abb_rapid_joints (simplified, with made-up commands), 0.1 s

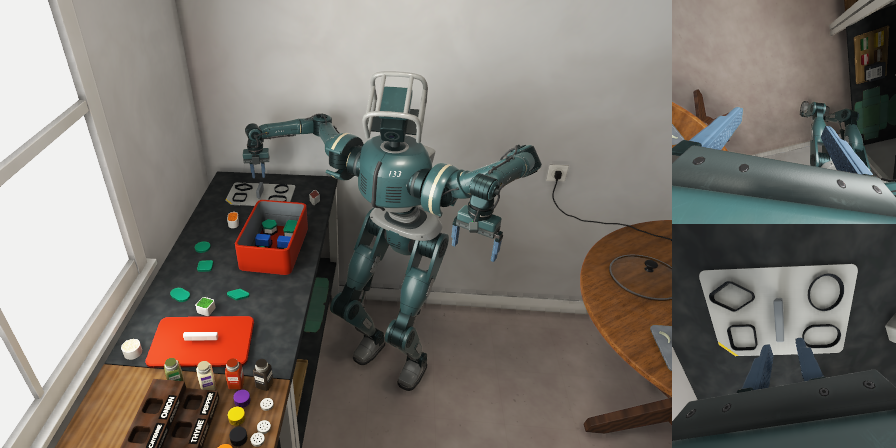R joints 94 132 -90 99 -93 93 -74, 98 -652 119, -1 -1 -100, -66 75 0, 33. L joints 6 128 4 91 129 -98 4, 346 468 368, 0 0 -100, 0 -100 0, 110. Torso joints 350. Base. Camera 1560 914 1351, -64 -50 -58, -60 80 -2
T_ROB_R: MoveAbsJ [94.2,131.9,-90.4,99.5,-92.9,93.4,-73.6], v10, fine, tool0;
T_ROB_R: g_MoveTo 32.8;
T_ROB_L: MoveAbsJ [5.9,128.4,4.2,91.2,128.9,-98.4,3.6], v10, fine, tool0;
T_ROB_L: g_MoveTo 110.0;
Set_torso [350.1];
Set_base [0.0,0.0,0.0];

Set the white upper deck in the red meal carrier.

T_ROB_R: MoveAbsJ [96.5,132.2,-96.2,95.6,-94.5,89.1,-68.4], v300, fine, tool0;
T_ROB_L: MoveAbsJ [6.0,128.2,3.9,91.5,128.7,-98.1,3.7], v20, fine, tool0;
Set_torso [351.7];
